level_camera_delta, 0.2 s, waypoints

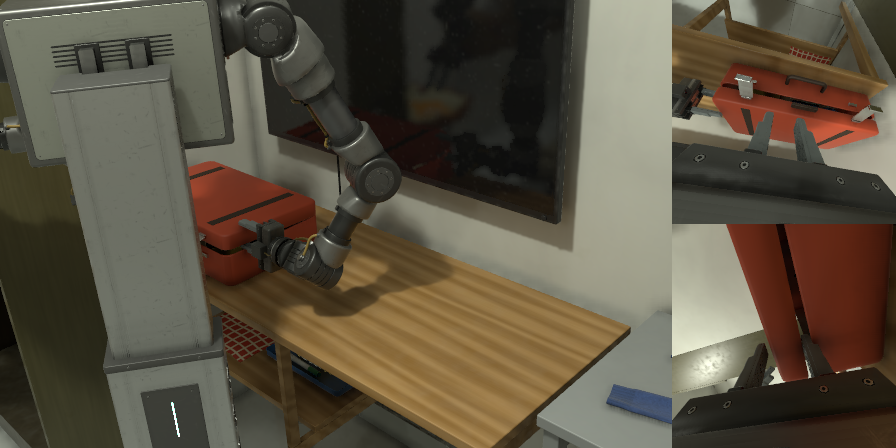R -276 846 1693, -70 0 72, -6 100 -5, 47. L -523 741 1693, 41 82 40, -69 0 72, 30. Base. Camera 1727, -3 44 90, 100 7 0

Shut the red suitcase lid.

R504502495500500500499 L500500500 B500500500
